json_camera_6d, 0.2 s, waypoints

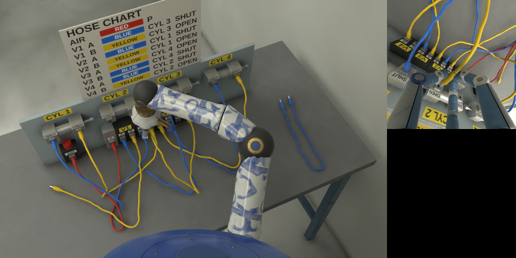R -152 -6 1422, -9 36 93, -87 43 -25, 7, tips 0 -15 146, 7 7 144, -5 7 142. Base. Camera 1387, -1 -57 -82
{"arm": {"position": [-0.152, -0.006, 1.422], "rotation": [0.487, 0.830, -0.271, -0.868, 0.427, -0.252], "gripper": 0.007, "thumb": [0.000, -0.015, 0.146], "index": [0.007, 0.007, 0.144], "middle": [-0.005, 0.007, 0.142]}, "base": [0.000, 0.000, 0.000]}

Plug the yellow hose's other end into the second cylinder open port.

{"arm": {"position": [-0.171, -0.015, 1.444], "rotation": [0.539, 0.809, -0.234, -0.835, 0.478, -0.272], "gripper": 0.010, "thumb": [0.000, 0.009, 0.131], "index": [-0.013, -0.008, 0.127], "middle": [0.013, -0.008, 0.127]}, "base": [0.000, 0.000, 0.000]}
